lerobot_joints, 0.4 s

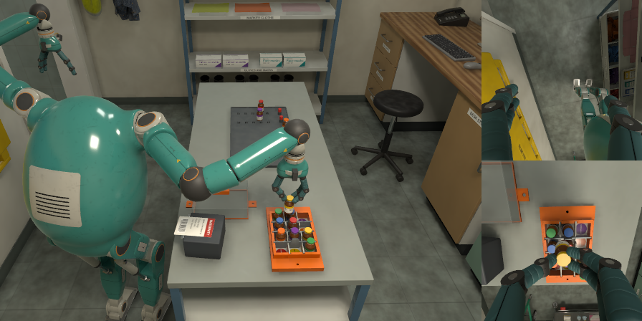R joints -56 49 92 88 90 -111 22, -41 -705 1000, 0 1 -100, 28 -96 -1, 14, tips 0 -15 145, 12 15 146, -12 16 146. L joints 159 102 -105 111 -60 107 -48, 376 355 1126, 0 0 -100, 0 -100 0, 126, tips 0 75 145, 12 -74 147, -12 -74 147. Torso joints 415. Base. Camera -884 -760 1772, 77 19 -61, 24 -97 0
{"right_j1.pos": -56.4, "right_j2.pos": 49.5, "right_j3.pos": 91.8, "right_j4.pos": 88.3, "right_j5.pos": 89.7, "right_j6.pos": -110.9, "right_j7.pos": 22.3, "right_grip.pos": 11, "right_thumb_x.pos": 0.0, "right_thumb_y.pos": -15.4, "right_thumb_z.pos": 145.2, "right_index_x.pos": 11.5, "right_index_y.pos": 15.2, "right_index_z.pos": 146.0, "right_middle_x.pos": -11.5, "right_middle_y.pos": 15.7, "right_middle_z.pos": 146.2, "left_j1.pos": 158.6, "left_j2.pos": 102.2, "left_j3.pos": -105.4, "left_j4.pos": 111.4, "left_j5.pos": -60.1, "left_j6.pos": 107.5, "left_j7.pos": -48.4, "left_grip.pos": 100, "left_thumb_x.pos": 0.0, "left_thumb_y.pos": 75.1, "left_thumb_z.pos": 145.5, "left_index_x.pos": 11.5, "left_index_y.pos": -74.1, "left_index_z.pos": 146.5, "left_middle_x.pos": -11.5, "left_middle_y.pos": -74.1, "left_middle_z.pos": 146.5, "t1.pos": 414.8, "forward.pos": 0.0, "left.pos": 0.0, "turn_left.pos": 0.0}

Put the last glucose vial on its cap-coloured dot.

{"right_j1.pos": -58.3, "right_j2.pos": 48.0, "right_j3.pos": 90.9, "right_j4.pos": 73.6, "right_j5.pos": 85.5, "right_j6.pos": -108.3, "right_j7.pos": 6.5, "right_grip.pos": 0, "right_thumb_x.pos": 0.0, "right_thumb_y.pos": -7.7, "right_thumb_z.pos": 142.4, "right_index_x.pos": 11.5, "right_index_y.pos": 9.5, "right_index_z.pos": 144.1, "right_middle_x.pos": -11.5, "right_middle_y.pos": 9.0, "right_middle_z.pos": 144.1, "left_j1.pos": 158.6, "left_j2.pos": 102.2, "left_j3.pos": -105.4, "left_j4.pos": 111.3, "left_j5.pos": -60.2, "left_j6.pos": 107.5, "left_j7.pos": -48.4, "left_grip.pos": 100, "left_thumb_x.pos": 0.0, "left_thumb_y.pos": 75.1, "left_thumb_z.pos": 145.5, "left_index_x.pos": 11.5, "left_index_y.pos": -74.1, "left_index_z.pos": 146.5, "left_middle_x.pos": -11.5, "left_middle_y.pos": -74.1, "left_middle_z.pos": 146.5, "t1.pos": 414.8, "forward.pos": 0.0, "left.pos": 0.0, "turn_left.pos": 0.0}
